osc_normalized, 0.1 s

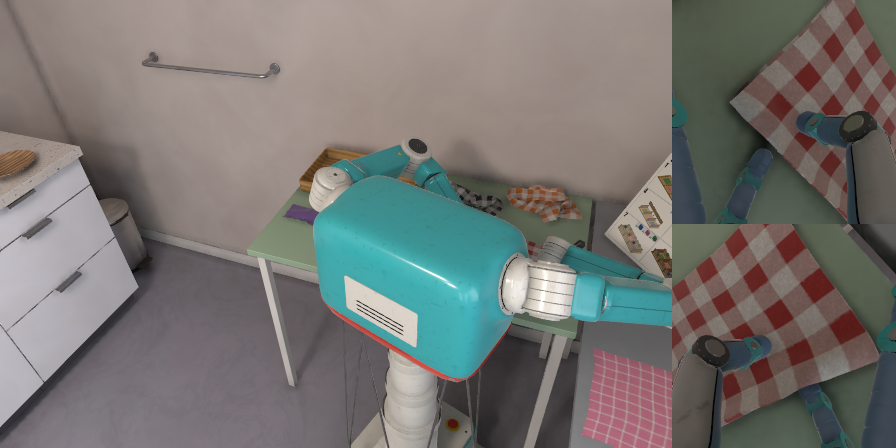R 433 -172 26, 54 16 -82, -77 -30 -56, 30, tips 0 -22 123, 93 0 111, 0 21 123, -93 0 111. L 374 30 26, 54 17 -83, 77 30 56, 29, tips 0 21 123, 95 0 110, 0 -21 123, -95 0 110. Base. Camera -696 -468 1095, 55 55 -62, 65 -75 -9

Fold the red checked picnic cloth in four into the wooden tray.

[-0.015, -0.010, 0.000, 0.000, 0.000, 0.000, 0.53, 0.000, 0.000, 0.000, 0.000, 0.000, 0.000, 0.000, 0.000, 0.000, 0.000, 0.000, 0.000, -0.048, -0.017, 0.006, 0.000, 0.000, 0.000, 0.54, 0.000, 0.000, 0.000, 0.000, 0.000, 0.000, 0.000, 0.000, 0.000, 0.000, 0.000, 0.000, 0.000, 0.000, 0.000]
